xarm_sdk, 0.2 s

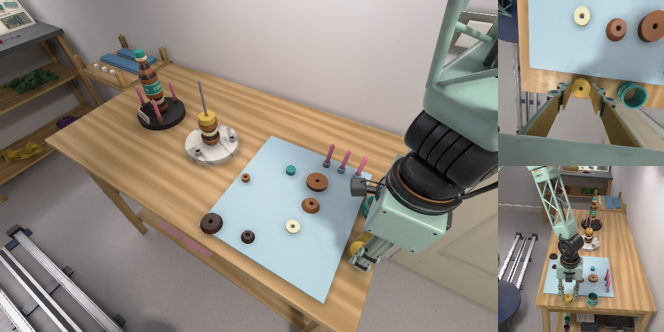R 658 -389 35, 0 0 -100, 100 0 0, 47. Camera 365 -294 567, 53 36 -76, 53 -85 -3
arm.set_servo_cartesian([658.4, -389.3, 35.3, -180.0, 0.0, 89.8])
arm.set_gripper_position(226)

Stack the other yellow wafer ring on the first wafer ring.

arm.set_servo_cartesian([659.9, -379.5, 69.3, -179.9, 0.0, 89.8])
arm.set_gripper_position(194)
